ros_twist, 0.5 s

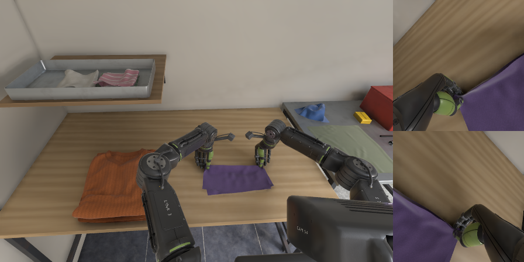R 587 -114 23, -44 -1 -90, 90 0 -44, 0, tips 16 43 123, 21 58 126, 4 56 125, -13 53 122, -28 55 109. L 580 136 23, -43 0 -90, -90 -2 43, 0, tips 16 -46 122, 22 -59 126, 4 -56 124, -13 -53 121, -28 -55 109. Base. Camera -49 228 777, 76 -5 -65, -5 -100 1

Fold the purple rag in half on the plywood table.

right_twist: {linear: {x: 0.010, y: -0.001, z: 0.011}, angular: {x: 0.00, y: -0.05, z: 0.00}}
right_gripper: {position: 0.024}
right_thumb: {thumb_x: -0.001, thumb_y: -0.027, thumb_z: 0.004}
right_index: {index_x: 0.000, index_y: 0.021, index_z: 0.001}
right_middle: {middle_x: 0.000, middle_y: 0.018, middle_z: 0.001}
right_ring: {ring_x: 0.000, ring_y: 0.023, ring_z: 0.001}
right_little: {little_x: 0.000, little_y: 0.020, little_z: 0.000}
left_twist: {linear: {x: 0.010, y: 0.002, z: 0.011}, angular: {x: 0.00, y: -0.06, z: 0.00}}
left_gripper: {position: 0.022}
left_thumb: {thumb_x: -0.002, thumb_y: 0.042, thumb_z: 0.009}
left_index: {index_x: 0.001, index_y: -0.029, index_z: 0.005}
left_middle: {middle_x: 0.000, middle_y: -0.018, middle_z: 0.003}
left_ring: {ring_x: 0.000, ring_y: -0.019, ring_z: 0.000}
left_little: {little_x: 0.000, little_y: -0.020, little_z: 0.000}
cmd_vel: {linear: {x: 0.000, y: 0.000}, angular: {z: 0.000}}
